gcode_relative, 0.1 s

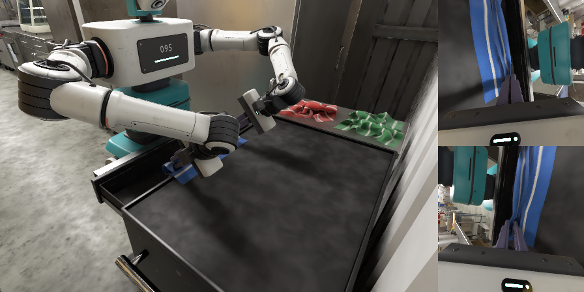R 351 -175 991, -73 17 -66, 67 0 -75, 10. L 351 44 990, -73 -17 -66, -67 0 74, 3. Base. Camera 780 -538 1382, -52 67 -53, 79 61 0

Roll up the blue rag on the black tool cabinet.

T1 G91 G1 X-4.0 Y0.0 Z-0.2 A0.0 B0.0 C0.0 S5.1
T2 G91 G1 X-4.2 Y-0.1 Z-0.2 A0.0 B0.0 C0.0 S5.7
